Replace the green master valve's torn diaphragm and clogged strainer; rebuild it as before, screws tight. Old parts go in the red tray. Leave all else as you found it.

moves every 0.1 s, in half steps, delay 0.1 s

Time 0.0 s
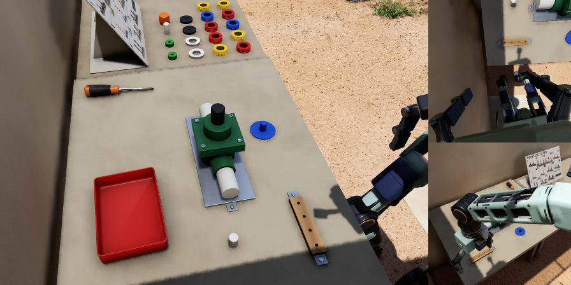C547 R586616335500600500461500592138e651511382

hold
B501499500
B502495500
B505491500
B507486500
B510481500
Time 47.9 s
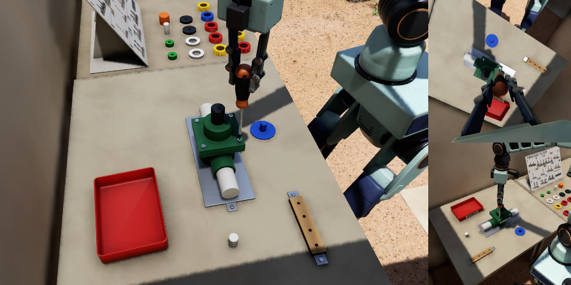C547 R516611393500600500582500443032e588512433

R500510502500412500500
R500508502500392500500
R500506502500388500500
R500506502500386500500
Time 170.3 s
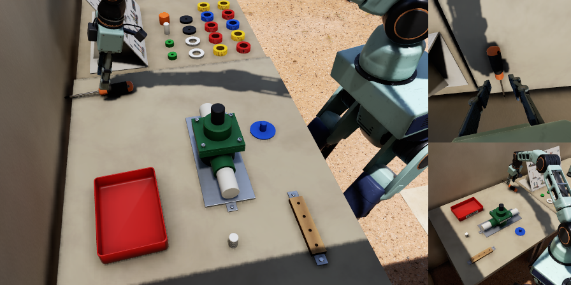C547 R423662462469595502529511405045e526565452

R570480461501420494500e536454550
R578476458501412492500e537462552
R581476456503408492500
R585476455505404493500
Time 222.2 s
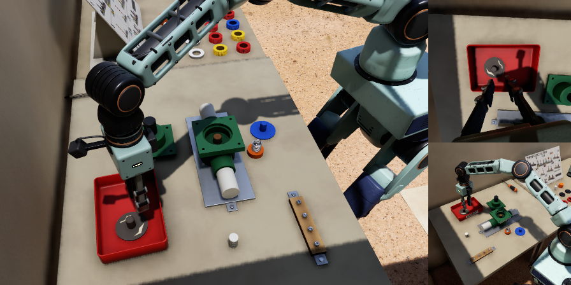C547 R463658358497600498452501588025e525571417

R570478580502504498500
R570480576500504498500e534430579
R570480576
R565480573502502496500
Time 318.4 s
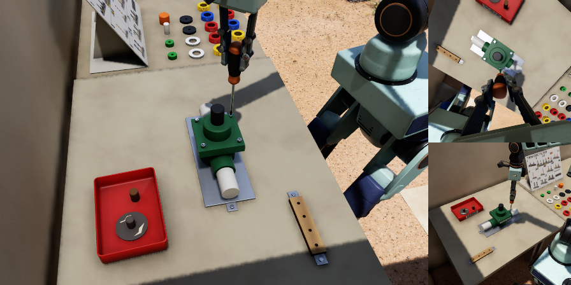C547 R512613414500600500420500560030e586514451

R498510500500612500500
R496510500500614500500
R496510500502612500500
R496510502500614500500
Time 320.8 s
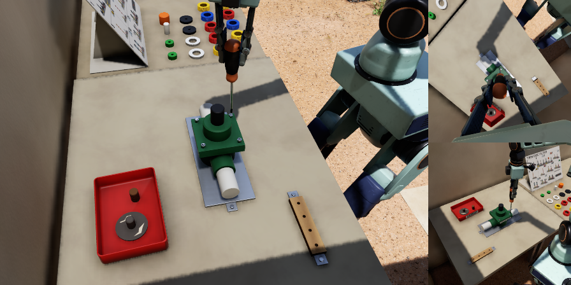C547 R511612415500600501599500484030e590512439

R500500496500390500500
R500500496500388498500
R500500496500390498500
R500500496500388498500
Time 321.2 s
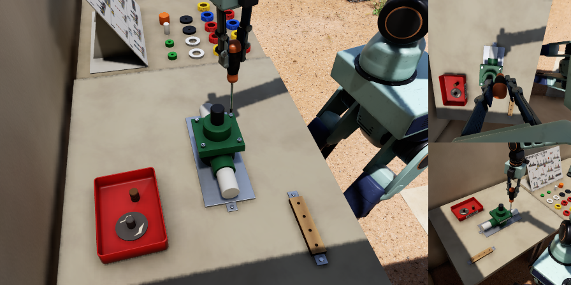C547 R511612414500600501579499562030e589512441

R502500496500390500500
R504500498498388500500e501500510
R504498500498388500500
R504498500500390500500
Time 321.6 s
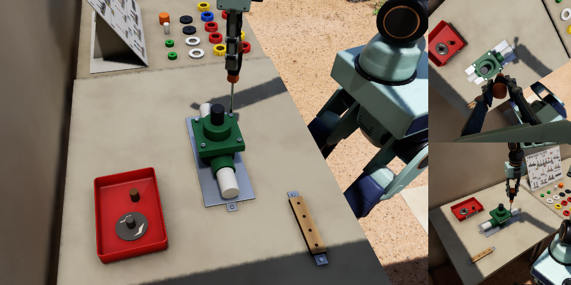C547 R511612414500600500507500600030e589512442

R504500498500388500500
R504500500500388498500e496502517
R504500502500388498500
R504500502500390500500e497504523
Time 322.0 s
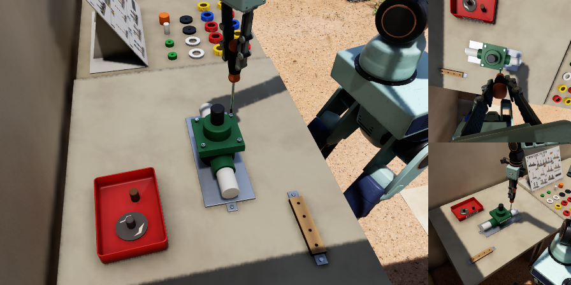C547 R512612414500600500431500573030e589512444

R504500502500388500500
R502498504500388500500
R500498504500388500500
R500500504500390500500e482514549
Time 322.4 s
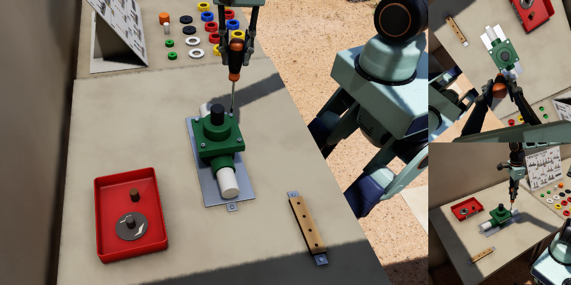C547 R513612414500600501400500498030e588513449

R500500504500388500500
R498500504498390498500
R500500504500388498500
R498500504500396500500
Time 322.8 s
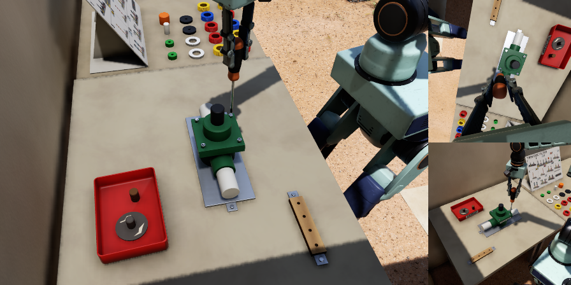C547 R513612415501600500434501424030e583517461

R498500502500434500500
R500500500500476500500
hold
R500500500
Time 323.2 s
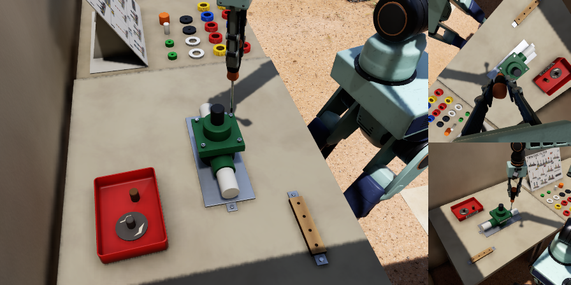C547 R513612415500600501470501405030e578522470

hold
R500508500
R500516500500508500500
R502514498500546500500
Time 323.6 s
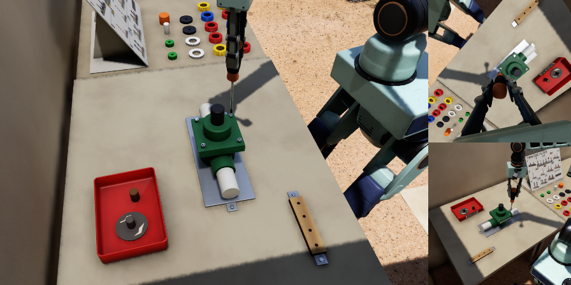C547 R513613415500600501469501405030e578522470

R504506498500588500500
R504504498502608500500
R502504496502612500500
R502504496502614500500
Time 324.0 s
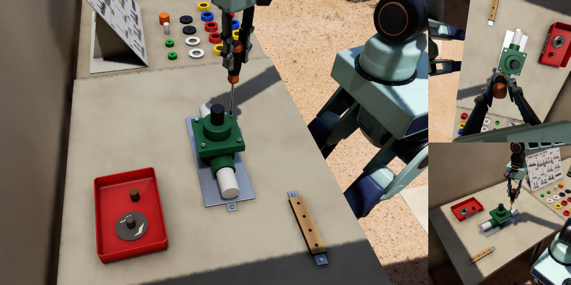C547 R513614415500600500418500442030e583517461

R500506496502614500500
R500506496502612500500e511490460
R498506498502612500500
R498506498502614500500
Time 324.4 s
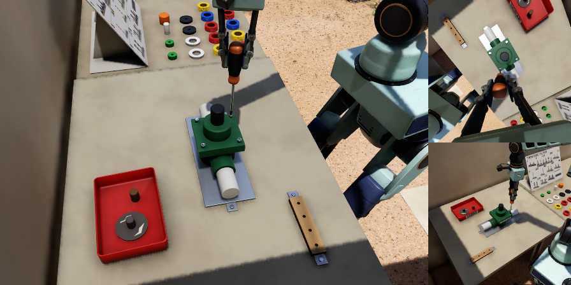C547 R513613414500600500401500512030e587513449

R498504498502614500500
R498504500502612500500
R498504502500612500500e499498492
R498504502500614500500
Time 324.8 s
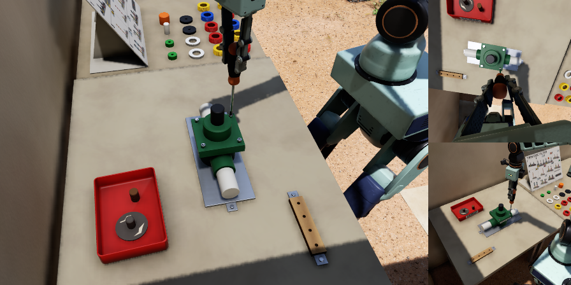C547 R512614414500600501441499581030e588513444

R496504502502614500500
R496504500502614500500
R498504502502614500500
R498504504502612502500
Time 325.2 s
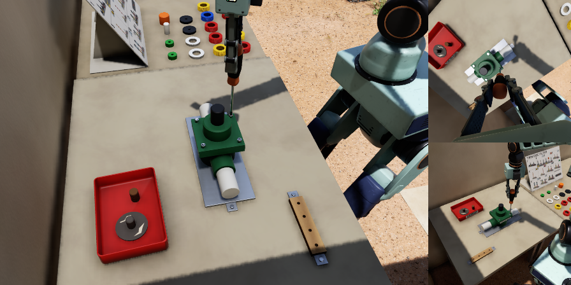C547 R511614414501600500531499595030e587512442

R498504504502612502500
R498504504502612500500
R498506504502614500500e498502500
R500506504502614500500
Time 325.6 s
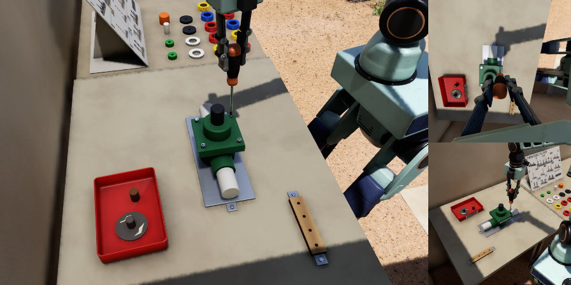C547 R511614414500600500591500541030e588512440

R501506506502614502500
R503506506502614500500
R502506504502604500500
R502506502502566500500
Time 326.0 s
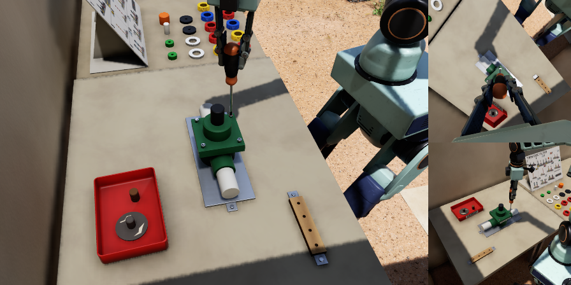C547 R511614415500600500592500460030e589512439

hold
R500506502502504500500
hold
R500504502
R500496502
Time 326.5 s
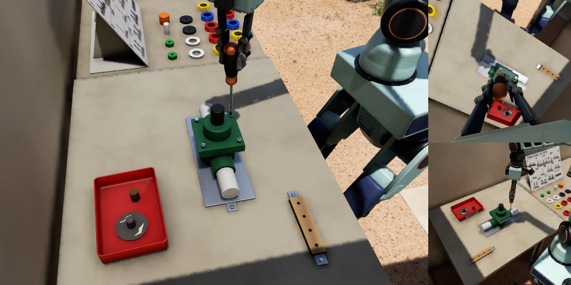C547 R511614415500600500582500443030e589512439

R502488502502494500500
R500488500500454500500
R498494498500412500500
R498500498500392498500
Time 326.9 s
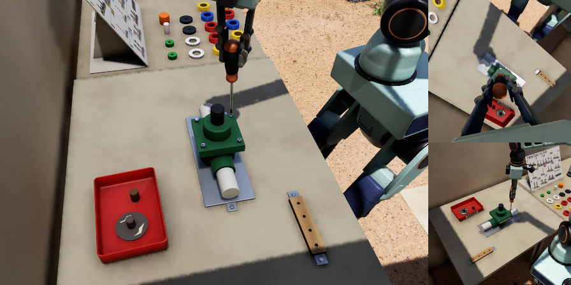C547 R511612415500600501589500455030e590512438

R500500496500390498500e493500511
R500500496500390500500
R500500498498390500500
R502500496498388498500
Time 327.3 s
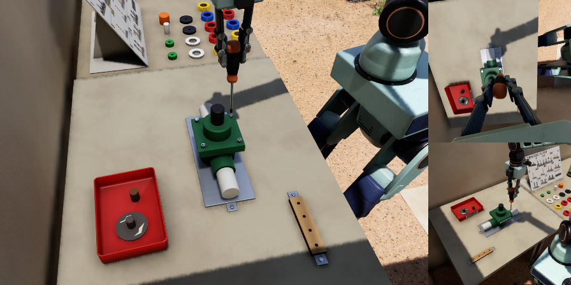C547 R511612415500600501590500543030e589512440

R502500498500388498500
R502500498500388500500
R502498498500390500500e499502510
R504498498500388500500
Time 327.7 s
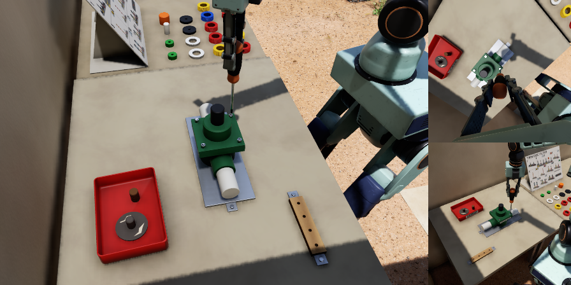C547 R511612414500600501528499596030e589512440

R502500500500388498500
R504500500500388498500
R502500500500390500500
R504498500498390500500e501500512
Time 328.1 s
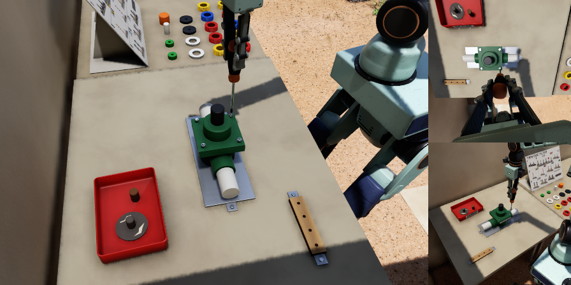C547 R512612414500600501447499585030e589512442

R504498502500390500500
R502500504500388500500
R502500502500388498500
R500500504500388498500e491504527
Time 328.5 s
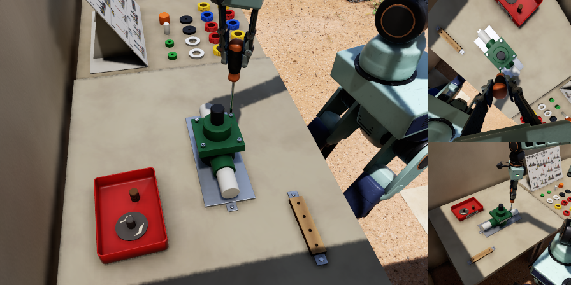C547 R513612414500600501402499519030e589512444

R500500504500388500500
R500500504498388500500
R500498502500388500500e483512546
R498498504500388500500
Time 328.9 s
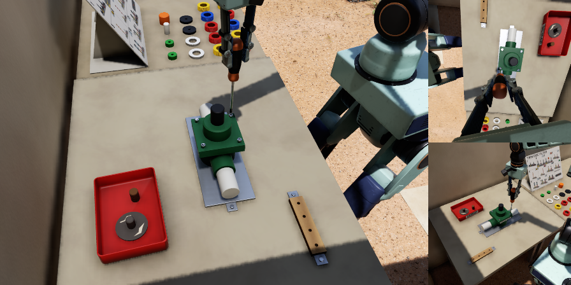C547 R513612415500600501420500440030e588513450

R497500504500396500500
R498500500498438498500
R500500500500476500500
R500500500500496500500
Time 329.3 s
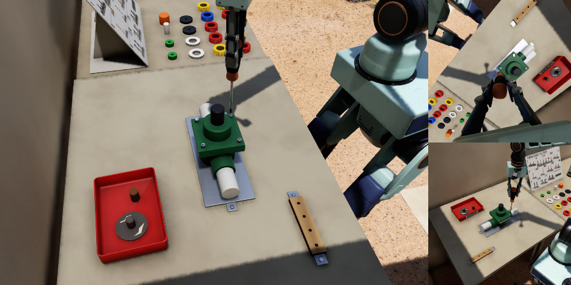C547 R512612415500600500468500405030e583517461

hold
R500500500
hold
R502508498
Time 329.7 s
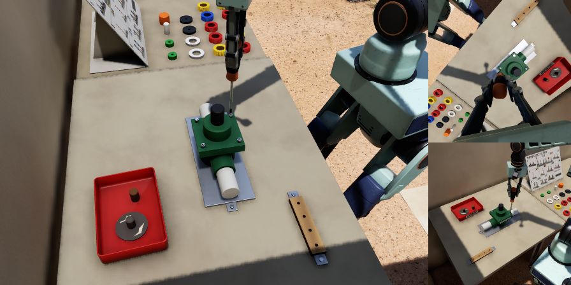C547 R512612416500600500469500405030e583517462

R502516498502508500500
R502514498502546500500
R502506500500588500500
R502506498502608500500
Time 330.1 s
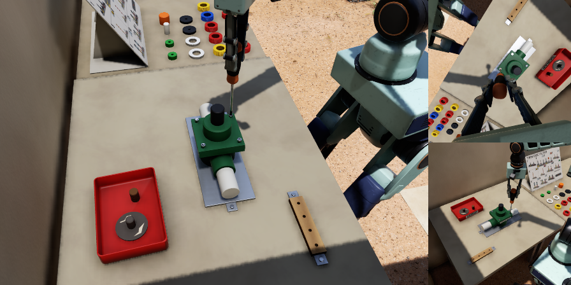C547 R513614415500600500448500414030e583516459

R502504496502612500500
R502504496502612500500
R502504498502614500500
R500504498502612500500
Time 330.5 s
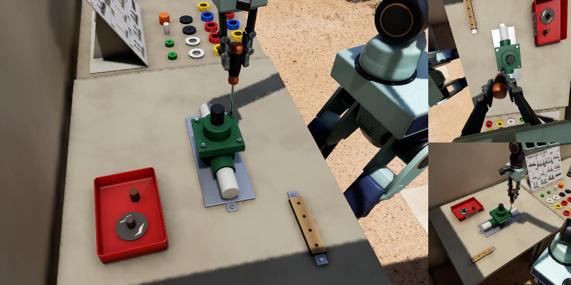C547 R513614414500600500404500471030e587513448

R500504498502614500500e500500486
R498504498502614500500
R498504500500612500500
R498506500500612500500
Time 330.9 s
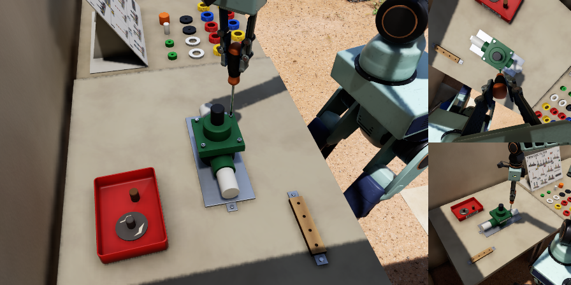C547 R512614414500600501420499560030e588512444

R498506500500612500500
R498506500500612500500
R498506500500614500500
R498506502500612500500
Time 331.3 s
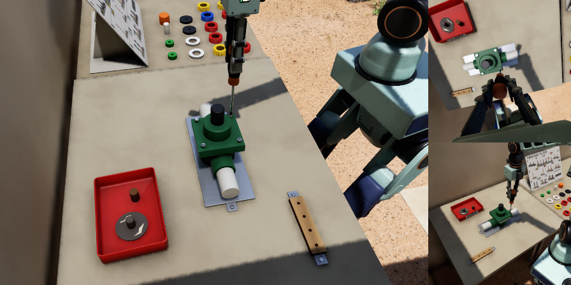C547 R512614414500600500490500600030e589512441

R498506502500612500500
R498506502500612500500e494502503
R498506502502612500500
R498506504500614500500
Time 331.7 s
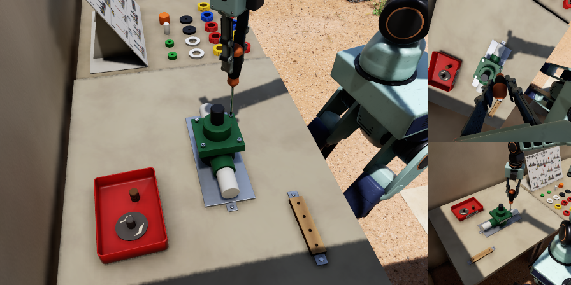C547 R511614414499600501567500574030e589512440

R498506504500614500500
R500506504500612500500
R500506504502614500500
R500506504502612500500
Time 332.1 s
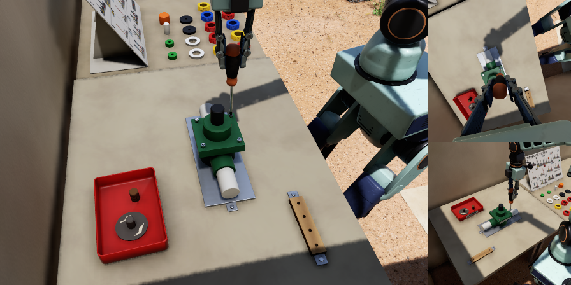C547 R511614415500600500600500510030e589512439

R502506504502604500500
R502506502502566500500
R500506502502526500500
R500506502
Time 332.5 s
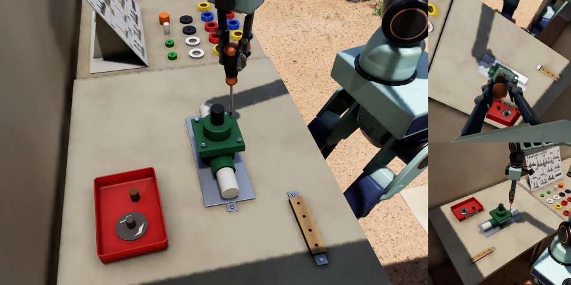C547 R511614415500600500582500443030e589512438

hold
hold
R500496502
R502488502500492500500
R500488502500454500500
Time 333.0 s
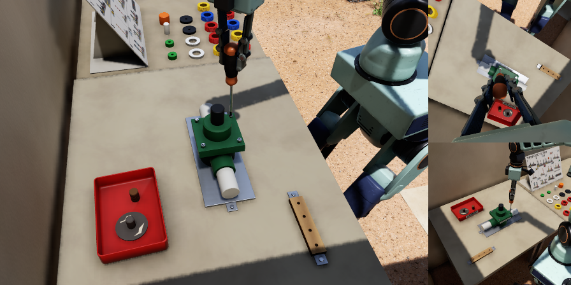C547 R511614415500600500582500442030e590512438

R498494498500412500500
R498500496500392500500
R498500496500388500500e493500511
R500498498500388500500
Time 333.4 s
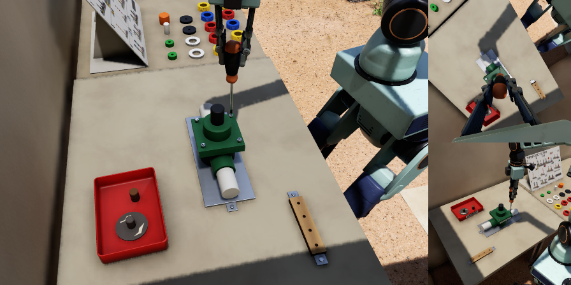C547 R511612415500600501600500493030e590512438

R500498498500390498500
R502500496500388498500
R502500498500390498500
R502500498498390498500
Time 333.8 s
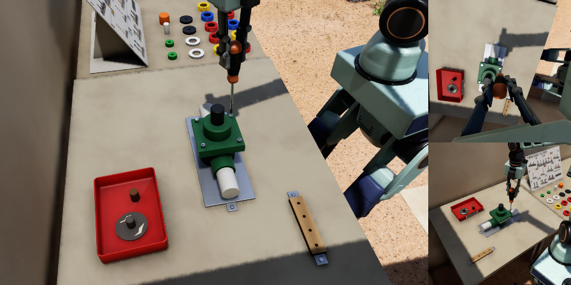C547 R511612414500600501572499569030e589512440

R502500498498388500500
R502500498500388500500
R504500500500388500500
R504500500500388498500e499502512
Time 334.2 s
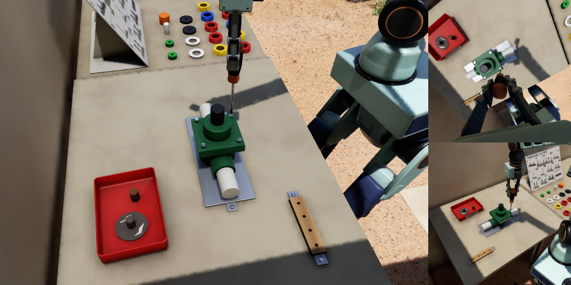C547 R512612414500600500498500600030e589512440

R504500500500390498500
R502498502500388500500
R502498502500388500500
R502498502500386500500
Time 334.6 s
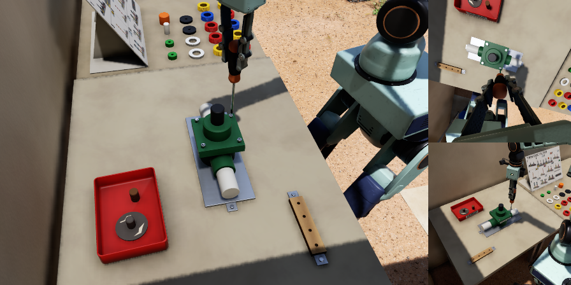C547 R512612414500600501425500566030e589512442

R502500502500388500500e498500514
R502500502498388498500
R500500504500388498500
R500500504500388500500
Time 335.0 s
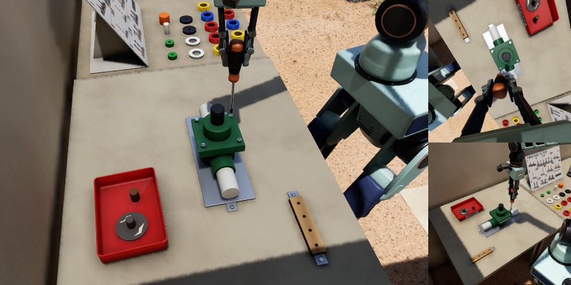C547 R513612414500600501400500498030e589512445

R500498502500390500500
R498498504500388500500e490508531
R496500502498396500500
R498500502498436500500
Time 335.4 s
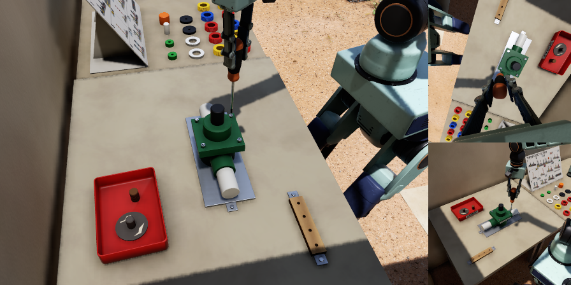C547 R513612415500600501443501418030e588513449

R500500500500476500500
hold
R500500500
hold
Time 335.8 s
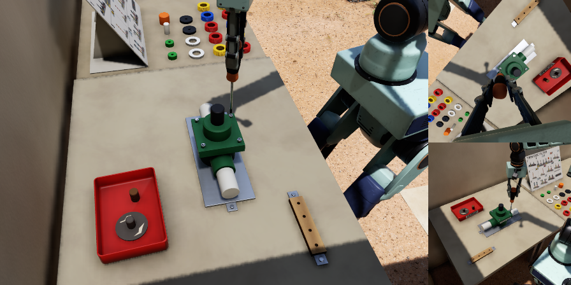C547 R513612415500600501469501405030e587514453

R500508500
R500516500500508498500
R502514500500546500500
R502506500500588500500
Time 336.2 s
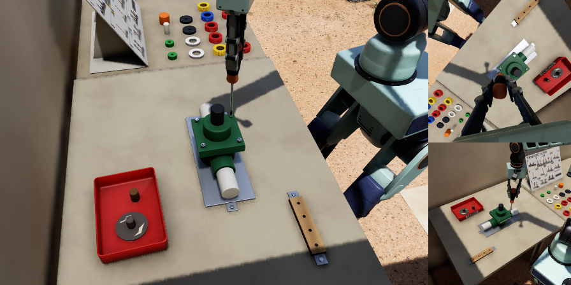C547 R513613415500600501468501405030e585514453

R504506498502608500500
R502504498502612500500
R502504498502612500500
R500504498502612500500
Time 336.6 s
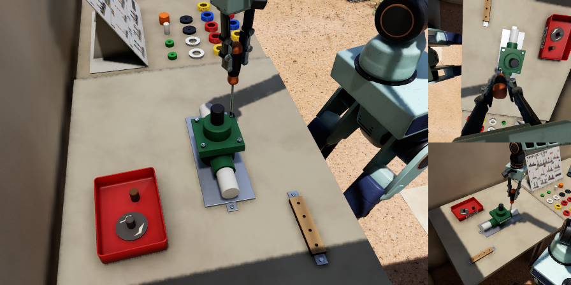C547 R513614415500600500413500452030e588512446

R500504498502612500500
R500504498500612500500
R500504498500614500500e496500498
R498504498500614500500
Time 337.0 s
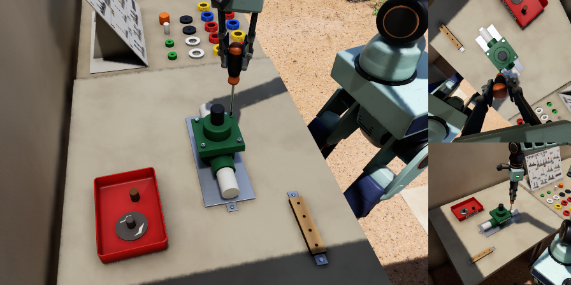C547 R513614414499600500405499532030e589512442

R496504500500612500500
R498504500500610500500
R498506500500612500500
R498506502500612500500
